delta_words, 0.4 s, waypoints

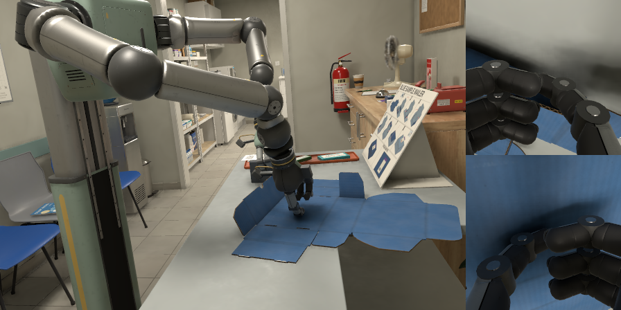R 134 375 949, 24 93 27, 38 -34 86, 0, tips 0 1 144, 23 11 108, 0 11 108, -23 11 108. L 91 338 1156, 9 95 -31, 24 28 93, 0, tips 0 0 145, 23 -11 108, 0 -11 108, -23 -11 108. Base. Camera 393, -2 22 97, 99 10 0

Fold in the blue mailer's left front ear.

R left 3 down 8 ccw 1 tipleft 1 open 8t500485506i500500501m500501501r500500501 L right 44 up 5 away 7 tipaway 5 cw 13t500500500i500500501m500499500r500500501 B500500500
